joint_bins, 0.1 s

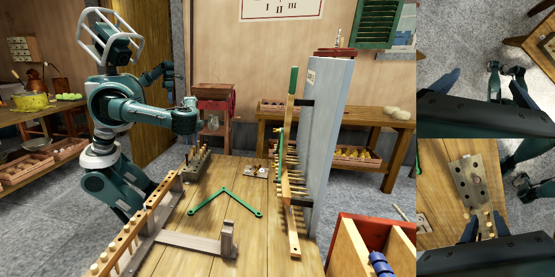R joints 83 38 -88 120 -95 91 19, 370 -113 144, 0 0 -100, -88 47 0, 34. L joints 94 73 -66 133 111 -110 63, 298 279 294, 0 0 -100, 0 -100 0, 110. Torso joints 344. Base. Camera 223 -1120 571, 21 91 -37, 97 -23 -1

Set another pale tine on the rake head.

121 128 122 126 118 121 127 79 126 131 122 132 122 134 126 255 137 128 128 128
